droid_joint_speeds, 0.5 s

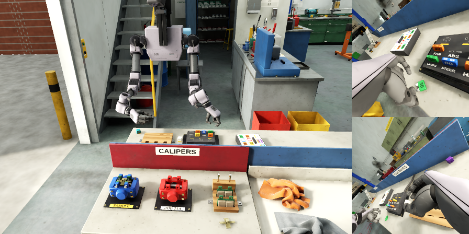R joints 23 1 74 72 -67 15, 588 -46 154, -19 96 -19, 97 16 -15, 20, tips 15 29 124, 22 64 125, 5 64 125, -11 40 66, -27 38 59. L joints 12 3 84 -29 -77 60, 512 376 55, 0 0 -100, -52 -85 0, 20, tips 16 -23 108, 23 -72 109, 5 -44 73, -11 -40 65, -27 -38 59. Torso joints 604. Base. Camera 2037 278 884, -89 -9 -45, -9 100 -3

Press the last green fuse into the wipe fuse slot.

[0.00, 0.00, 0.00, 0.00, 0.00, 0.00, 0.79, 0.000, 0.000, 0.000, 0.000, 0.000, 0.000, 0.000, 0.000, 0.000, 0.000, 0.000, 0.000, 0.000, 0.000, 0.000, 0.00, 0.00, -0.11, -0.02, 0.09, 0.08, 0.75, 0.000, 0.000, 0.000, 0.000, 0.000, 0.000, 0.000, 0.000, 0.000, 0.000, 0.000, 0.000, 0.000, 0.000, 0.000, 0.000, 0.000, 0.000, 0.000]
